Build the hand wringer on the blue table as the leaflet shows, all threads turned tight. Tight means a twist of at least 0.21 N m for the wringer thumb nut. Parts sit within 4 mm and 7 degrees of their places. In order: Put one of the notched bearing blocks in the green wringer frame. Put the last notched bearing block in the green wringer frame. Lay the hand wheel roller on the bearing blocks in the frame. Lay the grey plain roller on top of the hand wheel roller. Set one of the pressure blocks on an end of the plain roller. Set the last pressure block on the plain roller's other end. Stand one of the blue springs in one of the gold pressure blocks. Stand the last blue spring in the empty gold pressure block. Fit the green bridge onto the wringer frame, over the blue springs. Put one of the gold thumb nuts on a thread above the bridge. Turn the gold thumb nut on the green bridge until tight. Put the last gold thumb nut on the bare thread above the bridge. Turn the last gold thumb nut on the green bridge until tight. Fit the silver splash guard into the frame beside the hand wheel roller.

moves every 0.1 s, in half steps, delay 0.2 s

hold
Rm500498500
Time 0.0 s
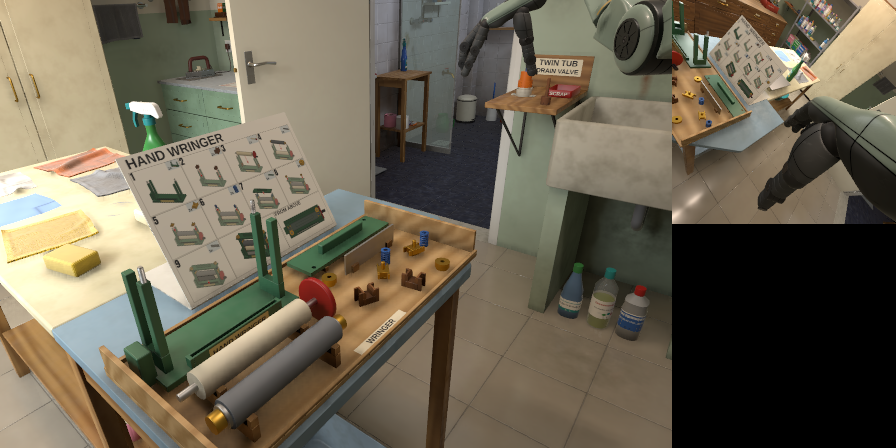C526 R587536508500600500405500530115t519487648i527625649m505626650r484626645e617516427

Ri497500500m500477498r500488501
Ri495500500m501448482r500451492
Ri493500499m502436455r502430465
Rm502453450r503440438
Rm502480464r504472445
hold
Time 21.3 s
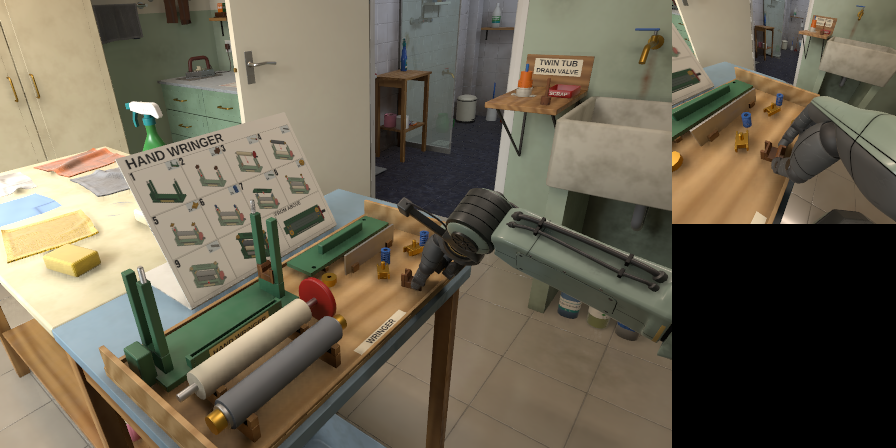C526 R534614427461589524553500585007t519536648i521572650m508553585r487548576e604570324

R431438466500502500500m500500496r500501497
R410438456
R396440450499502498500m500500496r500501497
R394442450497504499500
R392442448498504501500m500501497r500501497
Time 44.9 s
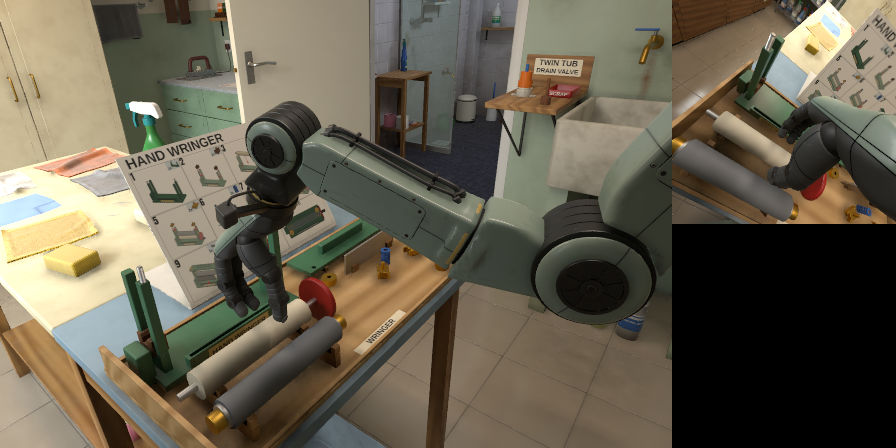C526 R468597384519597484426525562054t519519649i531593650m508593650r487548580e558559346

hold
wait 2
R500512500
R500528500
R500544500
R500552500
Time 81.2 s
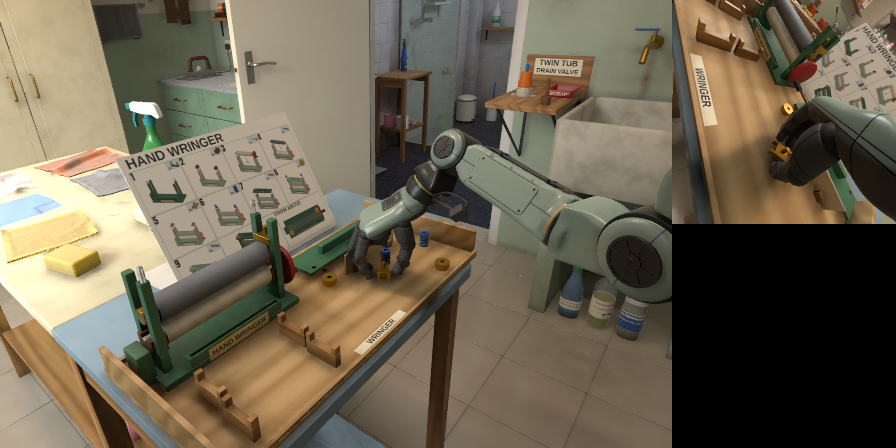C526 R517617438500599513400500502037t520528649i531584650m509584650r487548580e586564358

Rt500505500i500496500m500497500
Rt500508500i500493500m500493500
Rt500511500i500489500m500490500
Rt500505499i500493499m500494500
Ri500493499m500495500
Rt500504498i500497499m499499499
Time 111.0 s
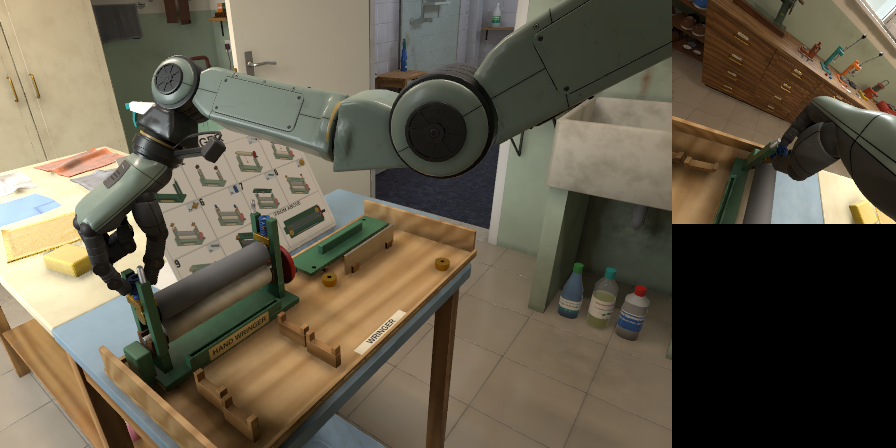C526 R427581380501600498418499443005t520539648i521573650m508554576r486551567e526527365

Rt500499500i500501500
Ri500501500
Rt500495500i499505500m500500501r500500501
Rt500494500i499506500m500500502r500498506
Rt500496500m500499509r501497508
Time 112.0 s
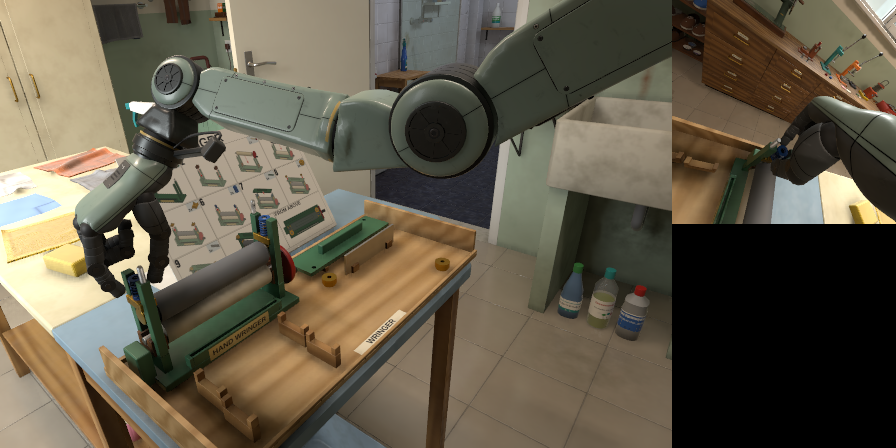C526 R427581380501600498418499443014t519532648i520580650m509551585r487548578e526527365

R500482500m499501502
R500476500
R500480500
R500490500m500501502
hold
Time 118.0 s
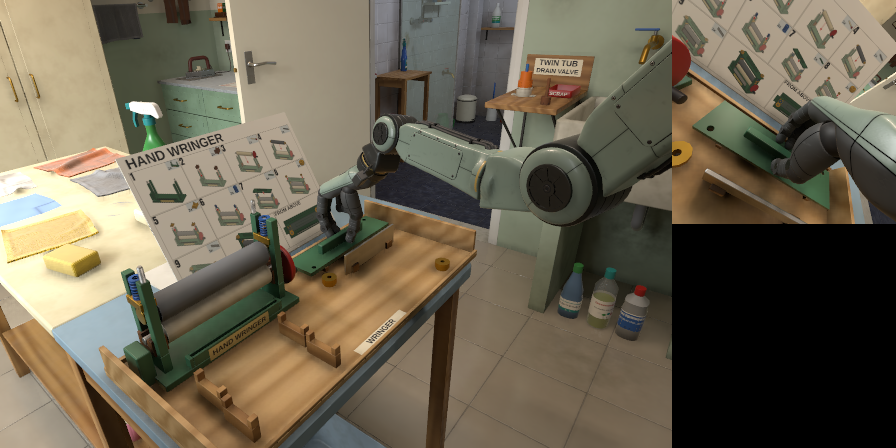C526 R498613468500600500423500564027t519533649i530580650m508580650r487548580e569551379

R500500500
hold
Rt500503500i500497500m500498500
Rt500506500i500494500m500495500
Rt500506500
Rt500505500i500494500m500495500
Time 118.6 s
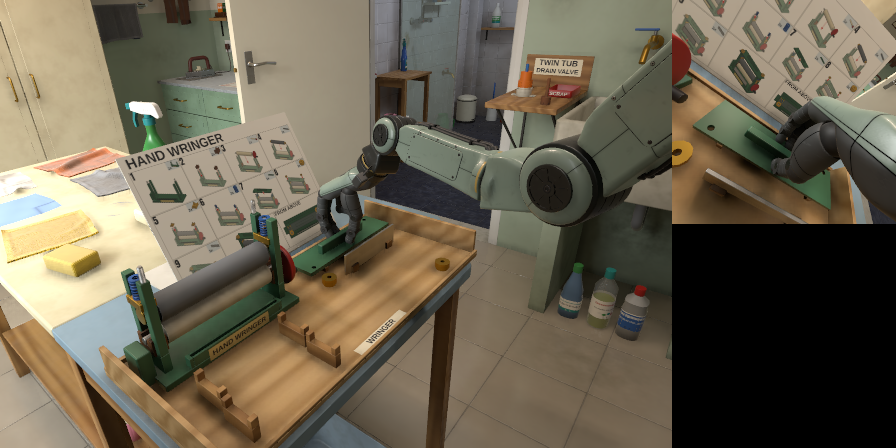C526 R498613468500600500423500564023t519536649i530577650m508578650r487548580e569551379

Rt500505500i500494500m500495500
Rt500505500i500494500m500495500
Rt500505500i500498500m500495500
Rt501506498i500495498m500498499
Rt502518493i499490496m500493496r500500497
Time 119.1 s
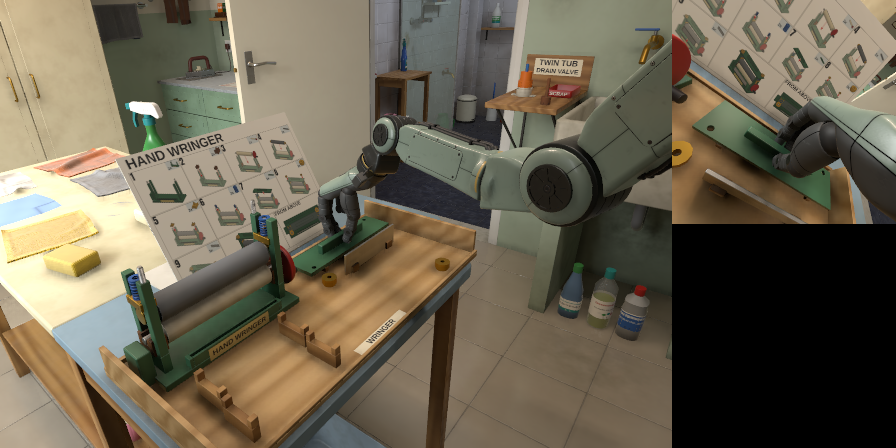C526 R497613468500600500423500564011t519541650i531571651m508571651r487548580e569551379

Rt503528488i497485494m499488493r500500496
R500496500t504531486i497483493m499486493
R500484500t504531487r500500496
R500468500
R500434500502500503500r500500497
R499404498503500505500i496484494r500501497
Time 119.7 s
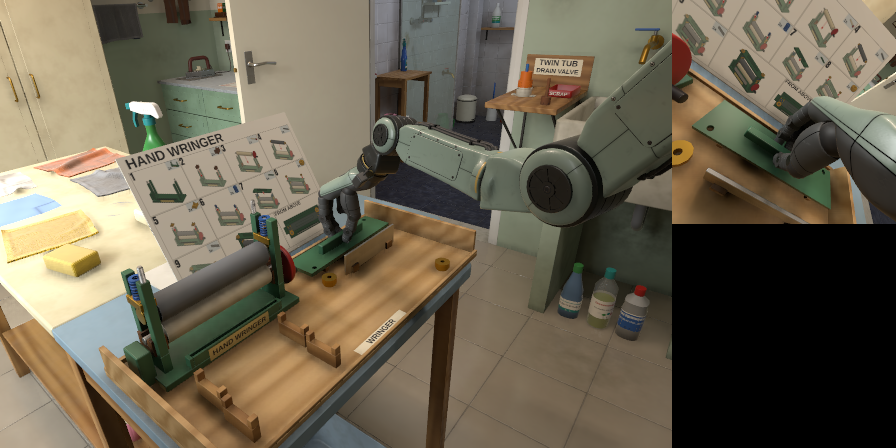C526 R498612467500600500423500564008t519543648i532570650m509570649r487548575e570551378

R497376495504500507500
R495366489504500507500r500501497
R488366482505500508500
R479372471505500508500r500501497
R467384452505500508500
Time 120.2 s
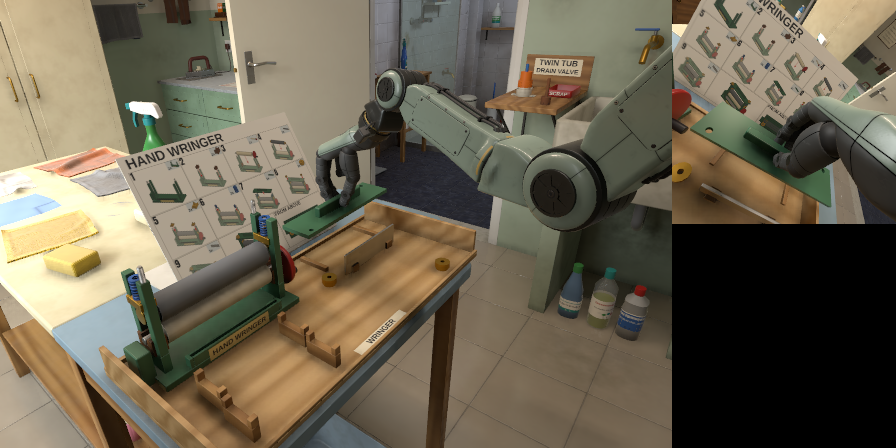C526 R497584466495600504424493564008t519543648i531569650m509570649r487550570e570552377

R453404435505500508500
R438440416505500508500r499501499
R428470404504500507500
R425490399
R423492400
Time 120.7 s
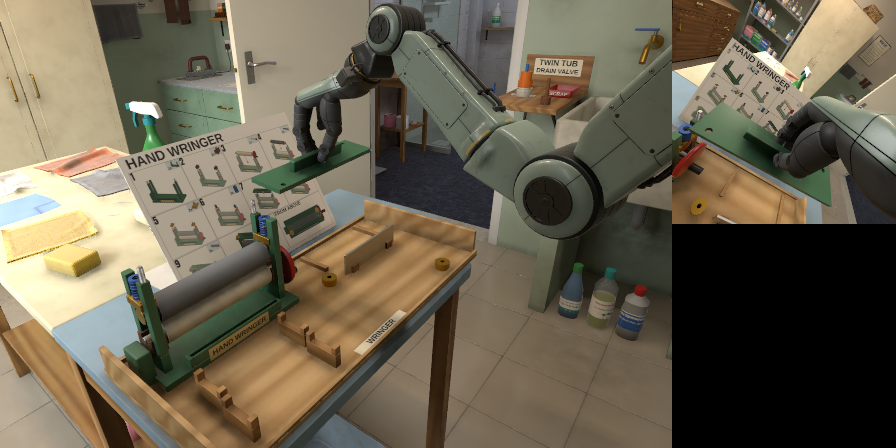C526 R484562449487599509425484564008t519543648i531569650m509570649r486551568e564554370

R423496400496500498500
R424496401494498494500
R422494402492498491500
R424494404490500488500
R432494413491500487500
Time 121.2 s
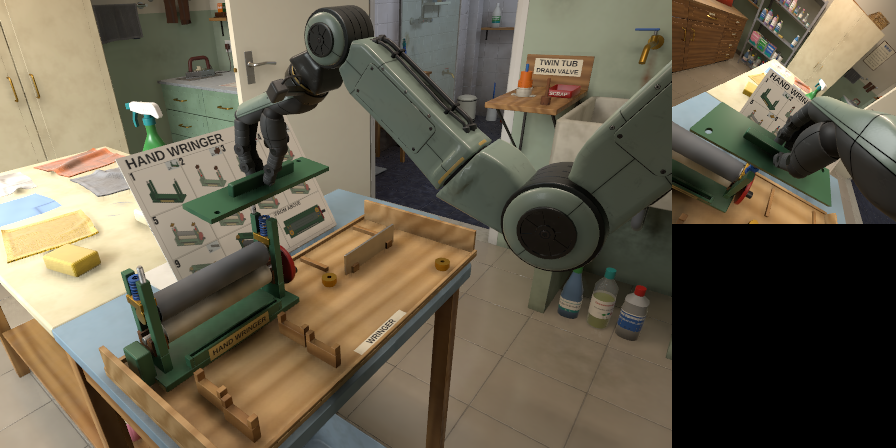C526 R462562422490599507424488564008t519543648i531569650m509570649r486551567e553553359

R443496427492500488500
R462500448494500494500
R479502471496498498500
R492506488
R499504498
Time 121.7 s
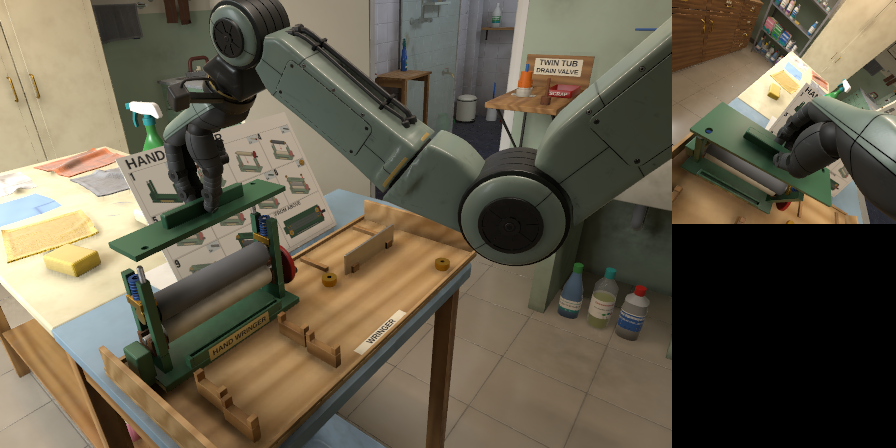C526 R447564402500600500424500565008t519543648i531569650m509571649r486551567e542547355

R503504501
R503498501
hold
hold
hold
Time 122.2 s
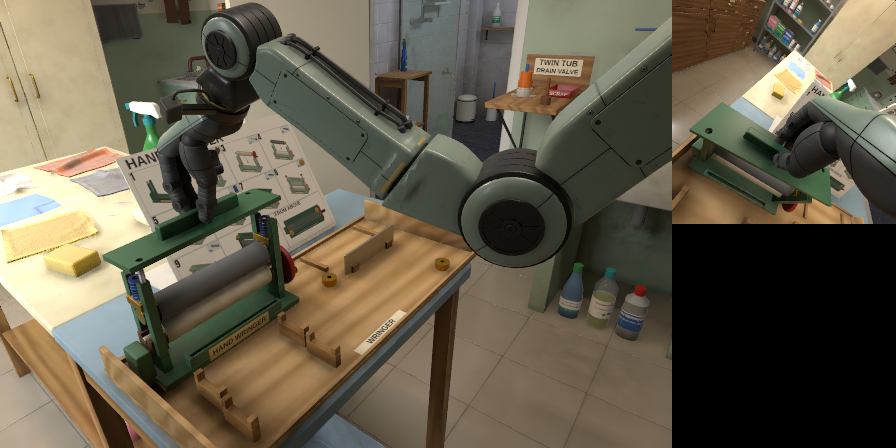C526 R446566401500600500423500564008t519543648i531569650m509571649r486551567e542548354

R502494499t506530487
hold
hold
hold
R504494500502506503500
R506494498503510505500
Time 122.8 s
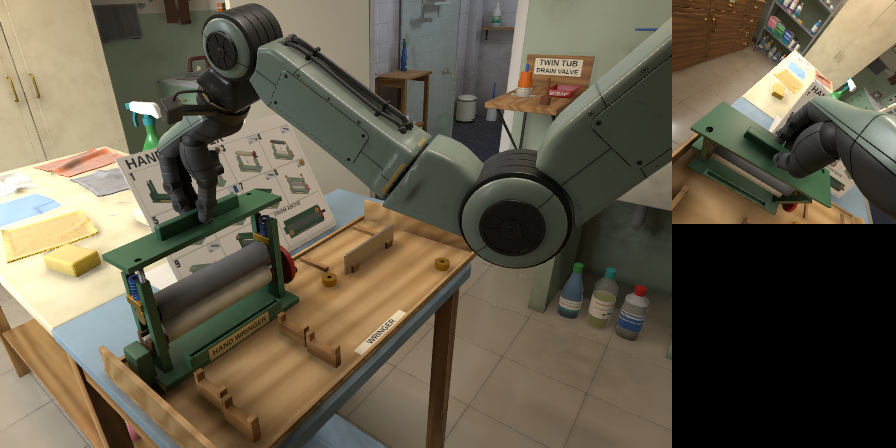C526 R446566401500600500423500564008t520543648i531570650m509570649r486551567e543548354

R503498498
R501504497499502503500
R502514499
R503522501500500500500
R502518499
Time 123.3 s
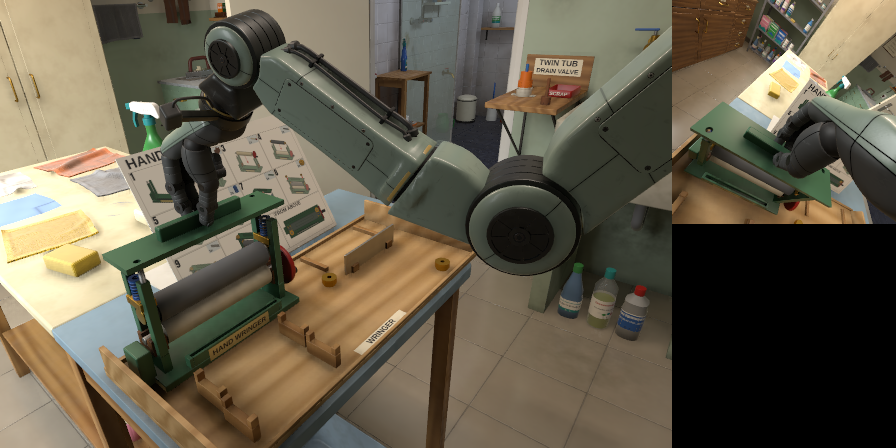C526 R446568401497600501427497568008t520543648i531570650m509571650r486551567e545550353

R502510499
hold
R502494499
hold
hold
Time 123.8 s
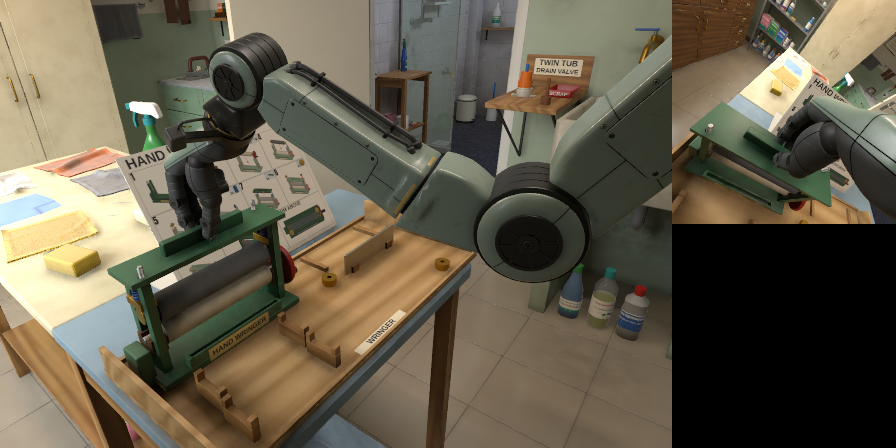C526 R447573401497600501426498568008t520543648i531570650m509571650r486551567e546551352

R502498499t503516495i498491497m499493497
Rt499500500i500499500m500499500
Rt500499500i500501500m500501500
hold
Rt500500499i500501499m500501499
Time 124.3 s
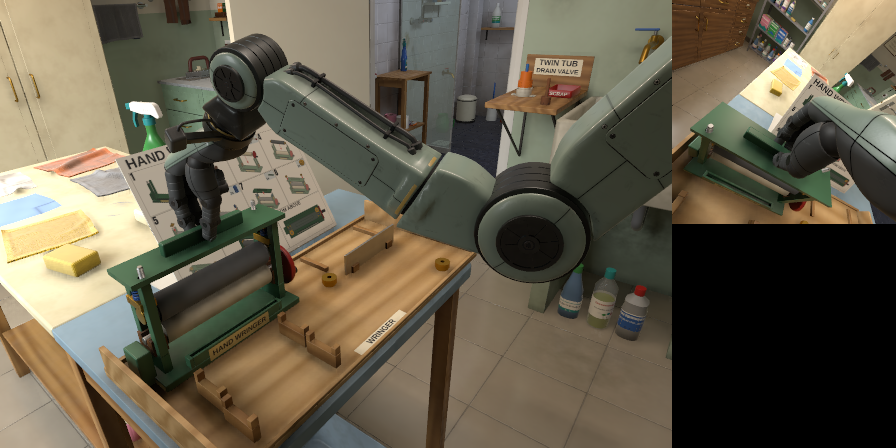C526 R446573401497600501426497568010t519541649i531571651m509571650r486551567e546551352

hold
Rt500496500i500505500m500505500r500500501
Rt500491500i499509500m500508500r500498505
Rt500489500i499511500m500510500r500499506
Rt500489500i499510500m500511500r501499506
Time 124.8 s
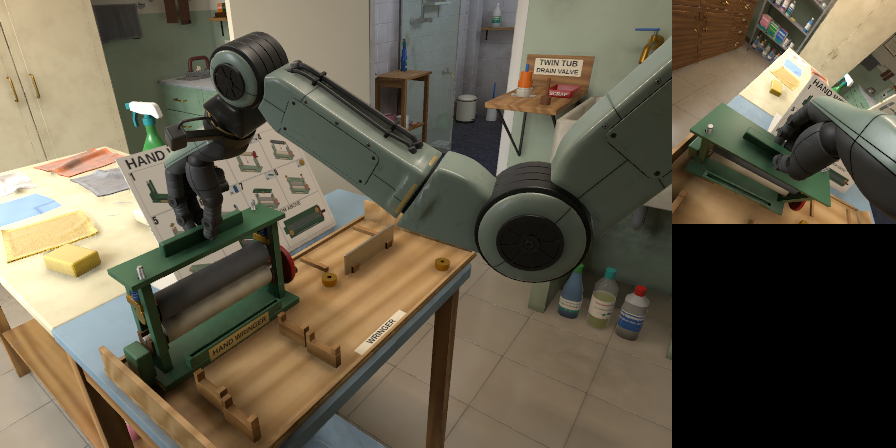C526 R447572401497600501426497568017t519539648i532574650m509575650r486551568e546551352

Rm500506500r501499506
Ri500503500r500499506
Rr500499504
hold
R500492500r500500501
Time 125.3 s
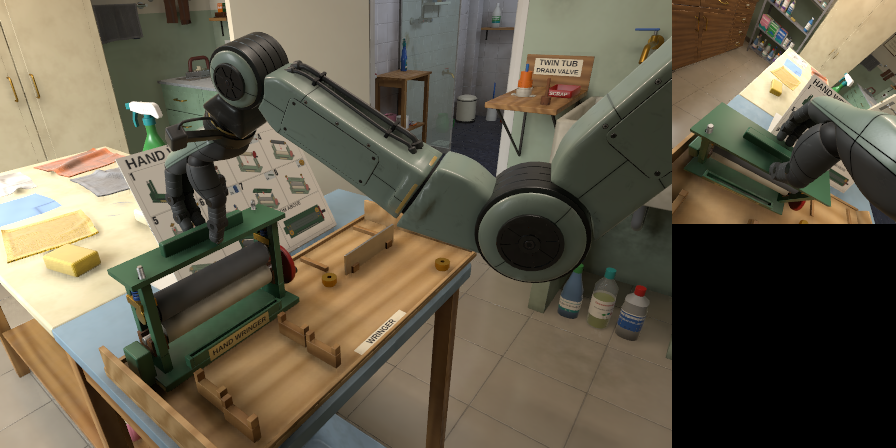C526 R447572401497600501426497568041t519526648i530586650m509586650r486549578e546551352

R500480500500498500500
R512466504500490500500
R533452514500478500500
R560458530499468498500
R590478544499462498500
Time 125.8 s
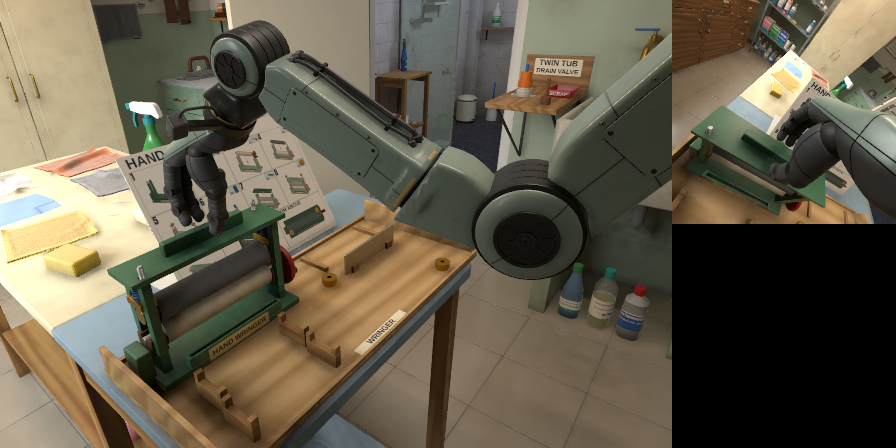C526 R448567402497600501423497563041t519526648i531586650m509586650r486549580e546550354

R610500552499460498500
R617516555499462498500
R616526554499464498500
R615534552499464498500
R612542551499464498500
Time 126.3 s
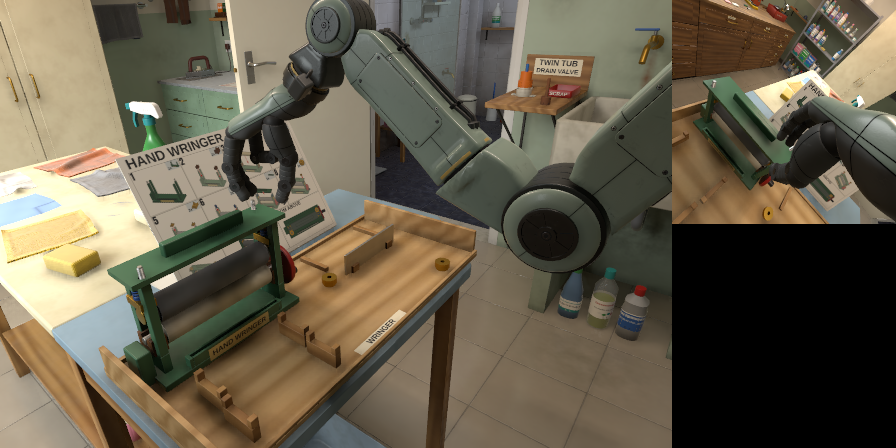C526 R475565415498600500406498533041t519526648i531586650m509586650r486549580e563556363

R610548552498464497500
R608552552500464496500
R605556551501464497500
R603562548499466498500
R601566546499466498500
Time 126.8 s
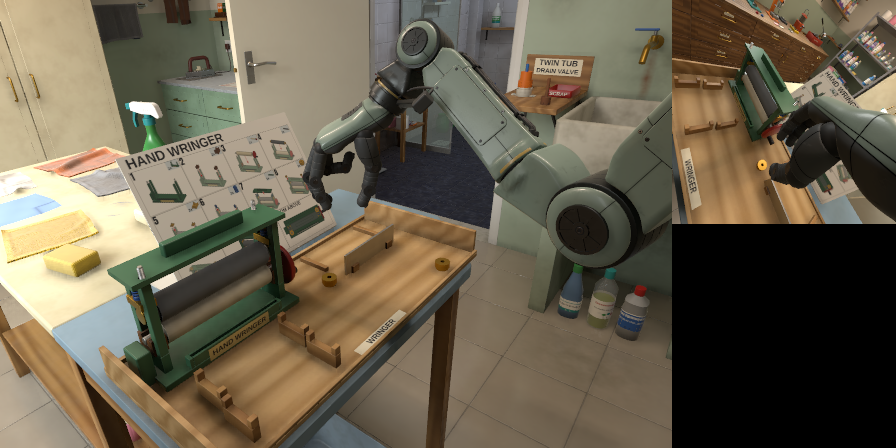C526 R505577429499600500400499498041t519526648i531586650m509586650r486549580e578558369

R599568546501464497500
R596568545502464499500
R590564544502466499500
R582558538501470497500
R562544529502478496500
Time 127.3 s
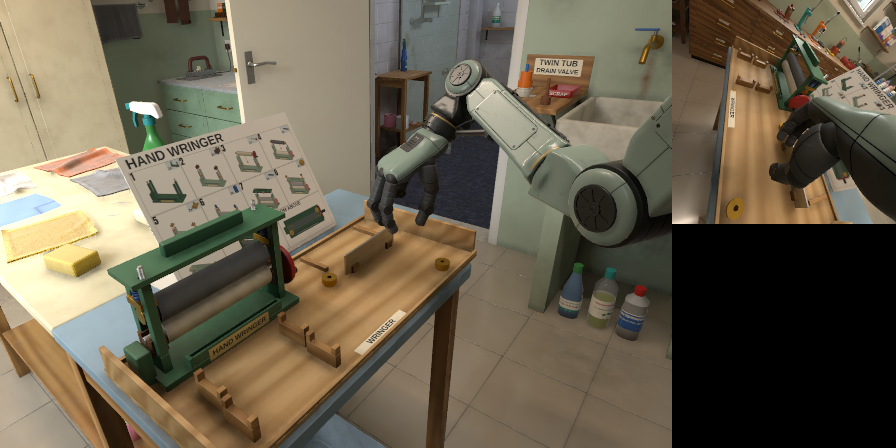C526 R535598443498600499407498462041t519526648i531586650m509586650r486549580e586556378

R540526517503486498500
R520514509502492499500
R508506505501496497500
hold
R500500500
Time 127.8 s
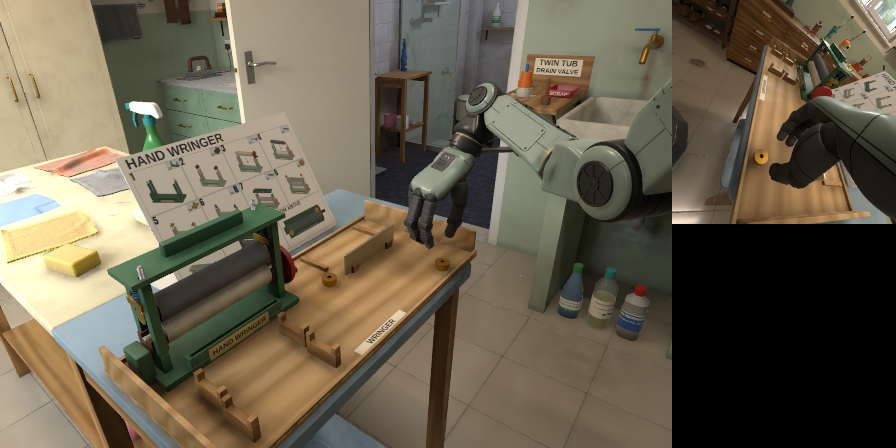C526 R546605447499600500413499450041t519526648i531586650m509586650r486549580e588553384

R500500500500500500500
hold
hold
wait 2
R503512493
R507526488
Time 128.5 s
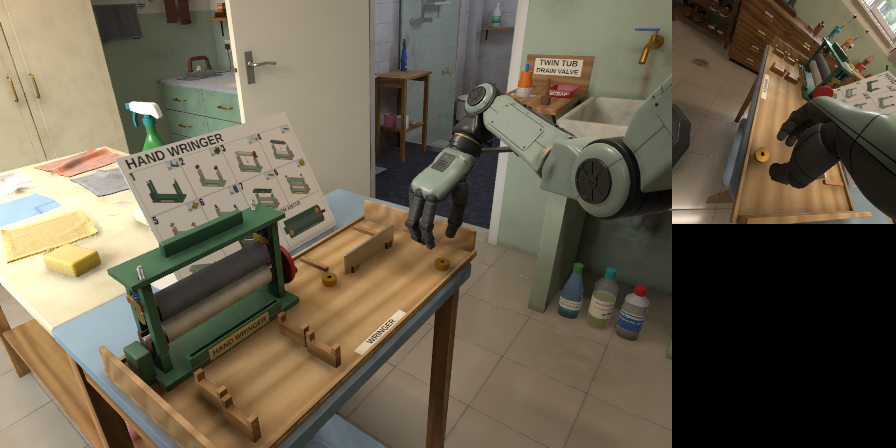C526 R546605448500600500413500450041t519526648i531586650m509586650r486549580e588553384

R509540485
R508548483
R506542487
R503528493
R500514500
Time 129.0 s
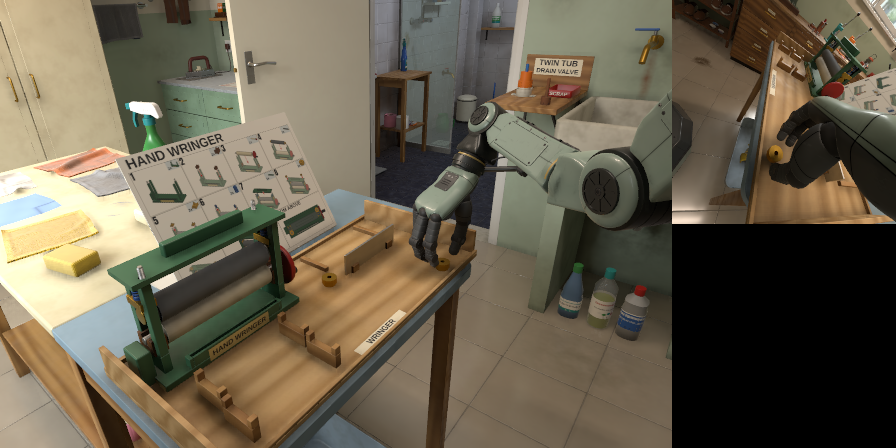C526 R548615444500600500413500450041t519526648i531586650m509586650r486549580e590555380

R500506500
hold
hold
hold
Rt500503500i500496500m499497500
R500500500t500506500i500493500m499493500
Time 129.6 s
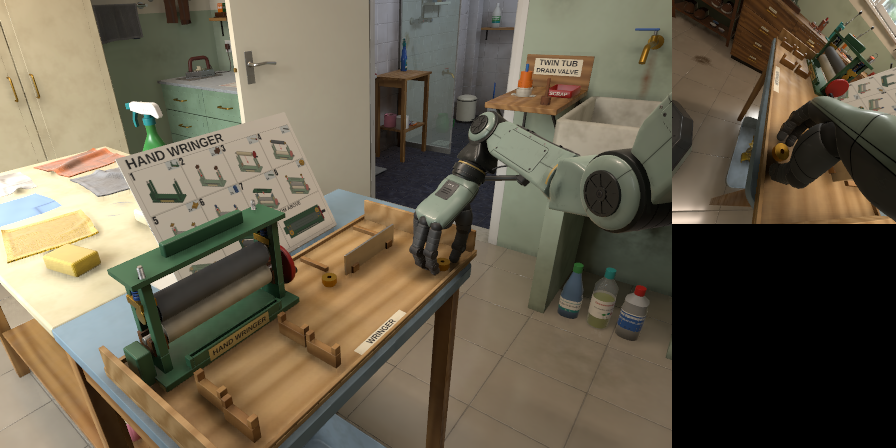C526 R548617444500600500413500450041t519526648i531586650m509586650r486549580e590555380

Rt500509500i500490500m500491500
Rt500510500i500489500m500489500
Rt500509500i500494500m500495500
Rt500499500i500499500m499500500
Rt501504498i499497498m500499498r500500499
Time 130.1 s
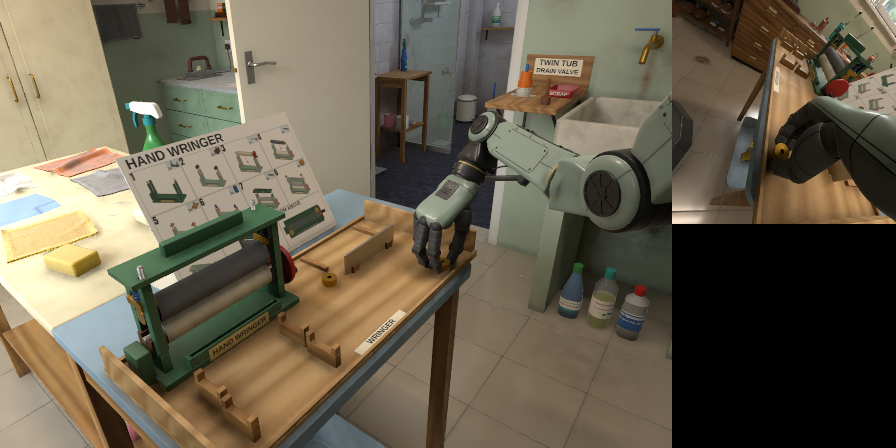C526 R548617444500600500413500450022t519534649i531575651m508576650r486549580e590555380

Rt501510497i499494498m500495498r500500496
Rt502514496i499493498m500493498
Rt501509498i499496499m500496499r500500496
R500494500t501509498i499494499m500495499r500500497
R500488500r500500497
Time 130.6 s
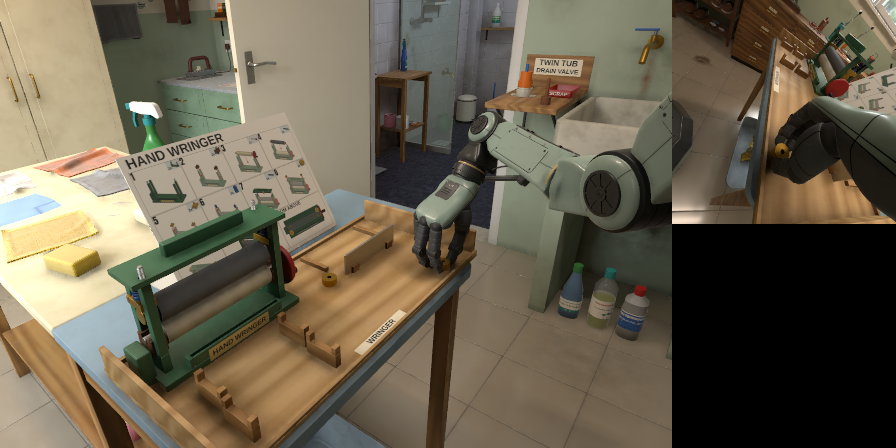C526 R548617444500600500413500450021t519535648i531575650m508576650r486549576e590555380

R489476498500502500500t501510498m500495498r500501497
R470460494500504500500i499494498r500501497
R447444489500506500500t501511497r500501497
R425428484500508500500t501512497r500501497
R410418482500510500500t502514496i499494498m500495498r500501497
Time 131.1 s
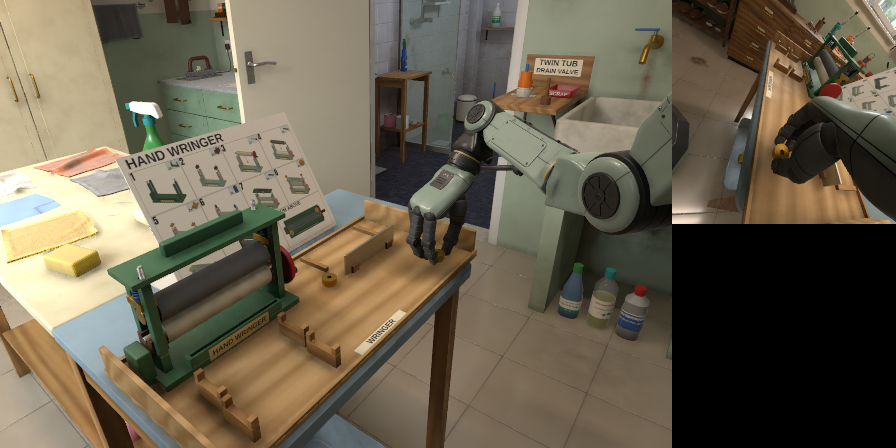C526 R541609443500600500412500453021t519535648i531574650m508575649r486550571e587556379

R404416481500510500500t502514496i499493498m500494498r500501498
R403416482498512501500
R400418482498512501500r500501499
R397422481501512502500
R394428480501512502500
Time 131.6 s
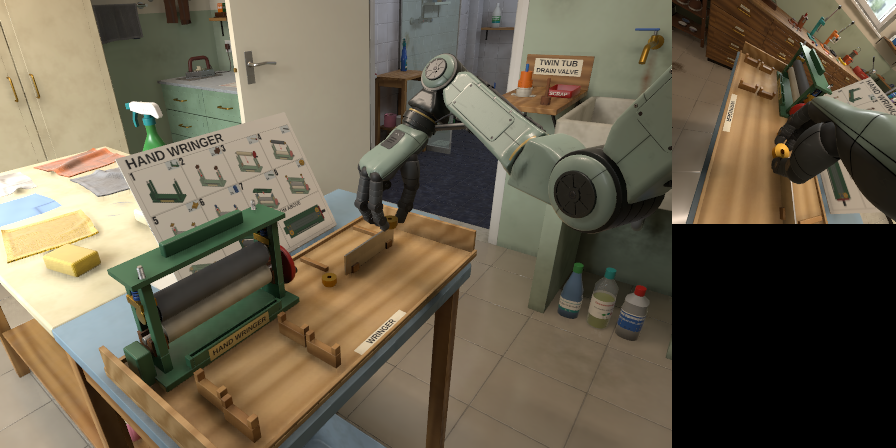C526 R515586437501600500407501462020t519536648i531574650m508576650r486551568e576553380

R390436478498512501500
R387442476498512501500
R383448478501514502500
R380456477501514502500
R388464477501512502500
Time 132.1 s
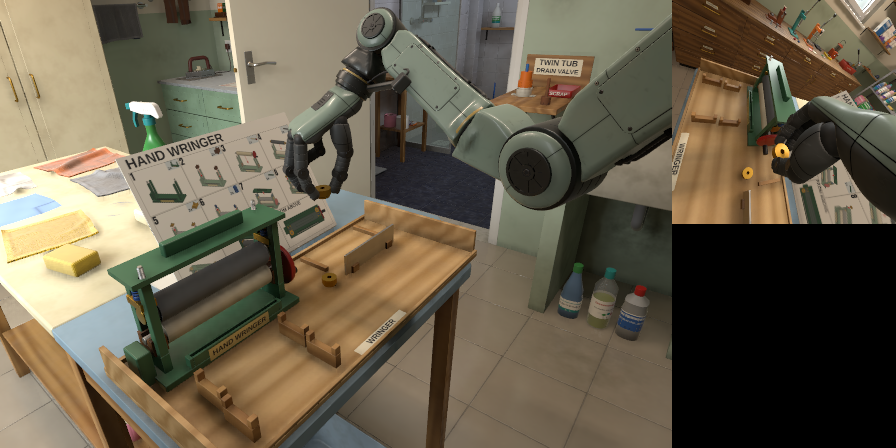C526 R484568432501600500403501474020t519536648i531574650m508576650r486552567e559544382

R404474481501512502500
R432492487502508503500
R465514494500504504500
R487526499
R498522501
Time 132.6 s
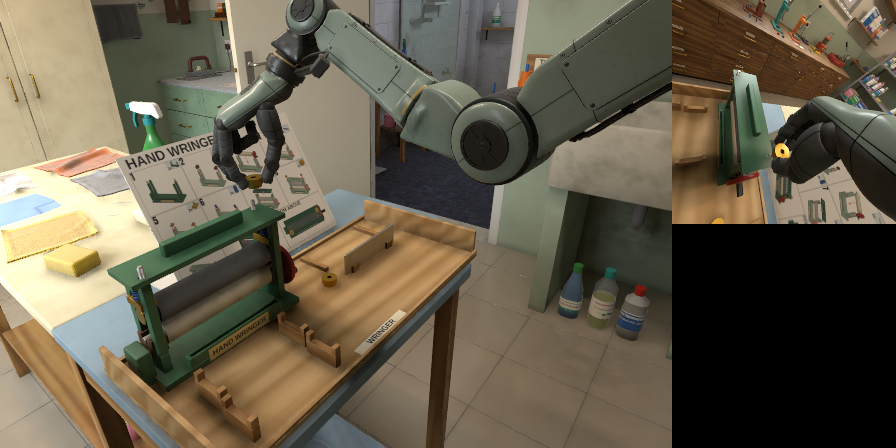C526 R461564427501600500402500483020t519536648i531574650m508576650r486552567e547537381

R503514501
R503508501
R500504500
hold
hold
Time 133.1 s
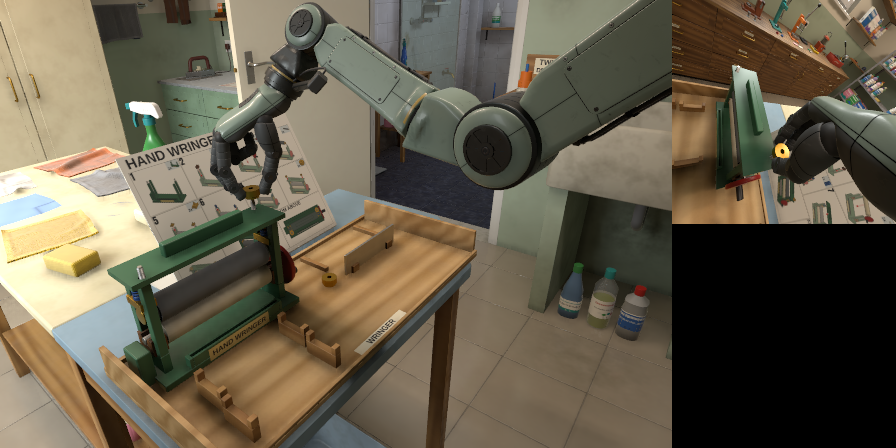C526 R461568427500600500402500483020t519536648i531574650m508576650r486552567e548538380

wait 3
R502500499496500498500
R503502501492500495500
R501506502
R500512500
R499514498
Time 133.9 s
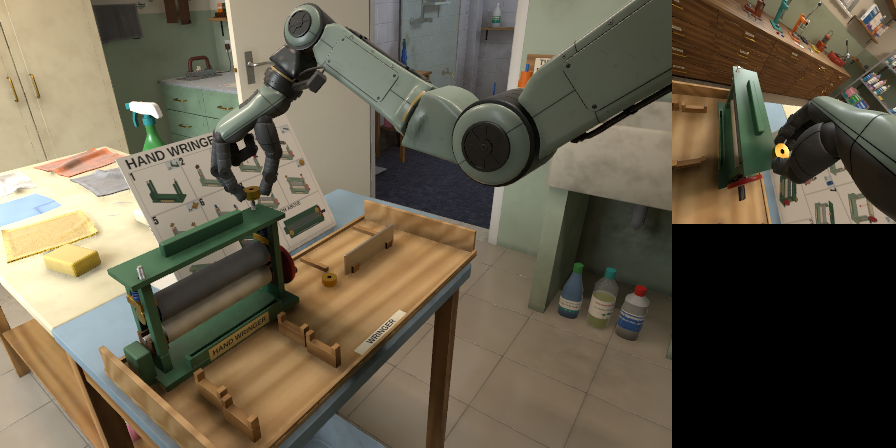C526 R461568427502600496402501483020t519536648i531574650m508576650r486552567e547537381

R501518497
hold
R500516500
hold
hold
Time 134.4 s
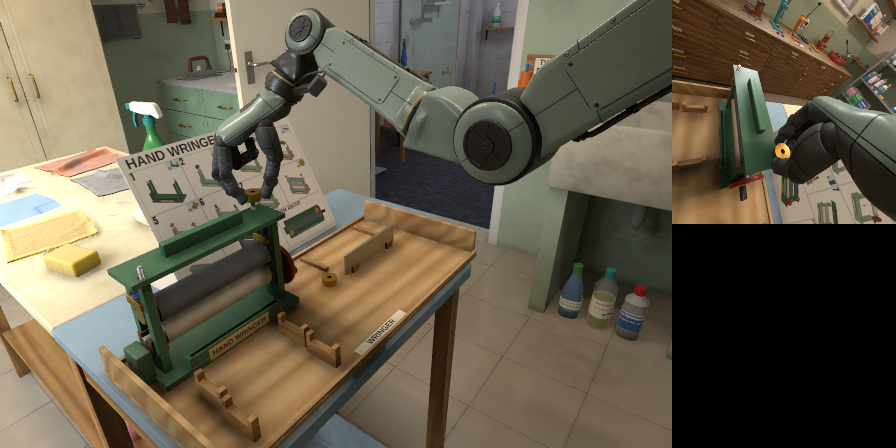C526 R461570427501600497402500483020t520535648i531574650m508575649r486552567e548537381

R500506500
R500498500
R500494500
R499488498
R499486498
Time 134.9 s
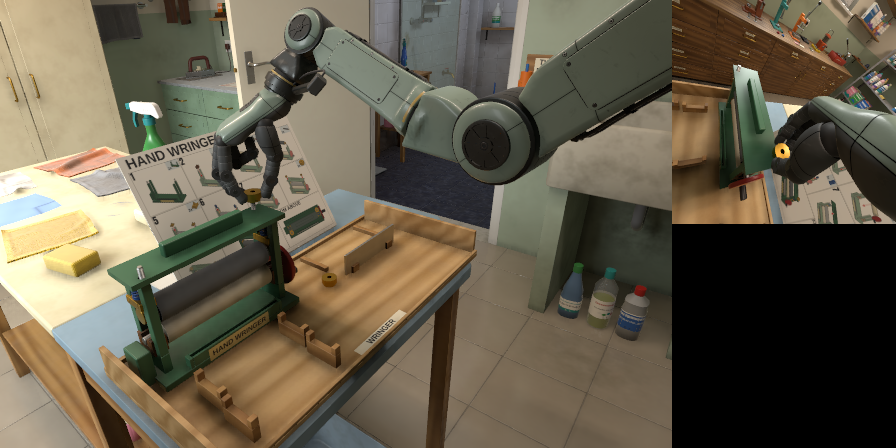C526 R461569427501600496402501483020t520535648i531574650m508575650r486552567e547537381

R502490499
hold
hold
hold
hold
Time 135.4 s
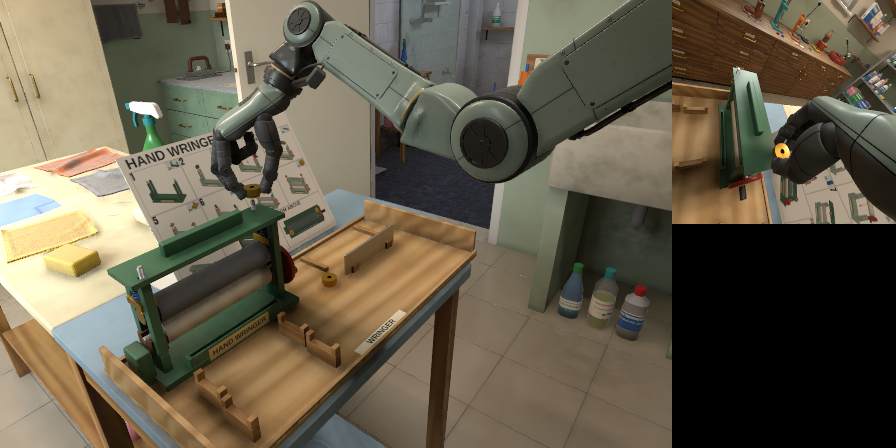C526 R461567427501600496402501483020t520535648i531574650m508576650r486552567e547536382

hold
R498502501497500495500
R497506502493500493500
R496510500
R500514500
